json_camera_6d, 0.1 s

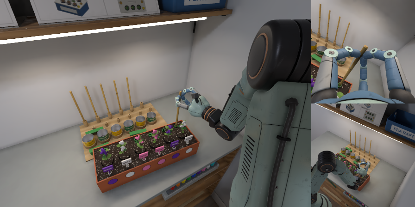R 116 -38 695, -58 -48 66, 82 -35 46, 5, tips 0 -16 133, 6 5 133, -6 5 133. Base. Camera 1574, 0 -77 -63
{"arm": {"position": [0.116, -0.038, 0.695], "rotation": [-0.008, -0.803, -0.597, 0.816, -0.350, 0.459], "gripper": 0.005, "thumb": [0.000, -0.016, 0.133], "index": [0.006, 0.005, 0.133], "middle": [-0.006, 0.005, 0.133]}, "base": [0.000, 0.000, 0.000]}

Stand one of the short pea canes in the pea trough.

{"arm": {"position": [0.116, -0.021, 0.708], "rotation": [-0.008, -0.803, -0.596, 0.816, -0.350, 0.460], "gripper": 0.000, "thumb": [0.000, -0.010, 0.130], "index": [0.000, 0.000, 0.128], "middle": [0.000, 0.000, 0.127]}, "base": [0.000, 0.000, 0.000]}
